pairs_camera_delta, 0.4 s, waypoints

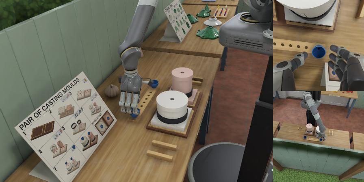R -13 69 1209, 7 84 54, -32 53 -78, 70, tips 0 -47 176, 30 45 178, 0 46 178, -30 45 178. Base. Camera 1619, -7 -84 -54

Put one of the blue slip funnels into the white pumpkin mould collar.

position x=+2 y=+25 z=+17 rotation rx=+0.0 ry=+0.4 rz=+0.3 grip=+1 thumb thumb_x=+0 thumb_y=-1 thumb_z=+0 index index_x=+0 index_y=+1 index_z=+0 middle middle_x=+0 middle_y=+0 middle_z=+0 ring ring_x=+0 ring_y=+0 ring_z=+0 | base forward=+0 left=+0 turn_left=+0.0
